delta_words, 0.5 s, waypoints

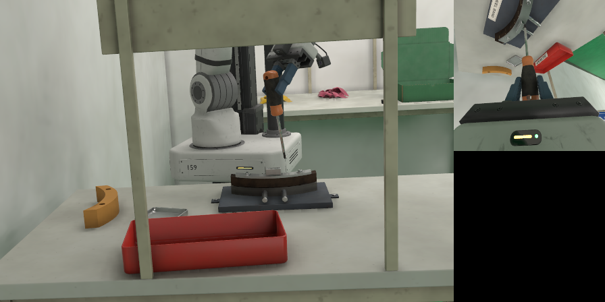R 98 150 1363, -49 73 -48, 62 -10 -78, 33. Camera 1255, -1 21 98, 100 6 0

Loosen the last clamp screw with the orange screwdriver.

R left 33 up 1 away 1 tipaway 1 cw 39 close 32
